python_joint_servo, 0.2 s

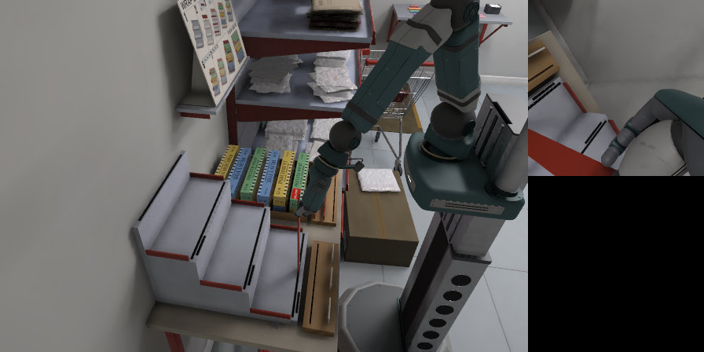R joints -37 17 125 5 -58, 457 274 1172, 44 -31 -84, 13 95 -28, 41, tips 21 -14 122, 20 40 115, 7 44 74. Torso joints 850. Base. Camera 419 985 1845, 15 -77 -62, -98 -18 -1
arm.servo_j([-0.646, 0.304, 2.186, 0.084, -1.017])
arm.gripper.move(0.041)
arm.move_thumb(0.021, -0.014, 0.122)
arm.move_index(0.020, 0.040, 0.115)
arm.move_middle(0.007, 0.044, 0.074)
torso.move(0.850)
base.move(0.000, 0.000, 0.000)

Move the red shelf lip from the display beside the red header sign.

arm.servo_j([-0.650, 0.286, 2.232, -0.007, -1.024])
arm.move_thumb(0.021, -0.015, 0.122)
arm.move_index(0.020, 0.040, 0.114)
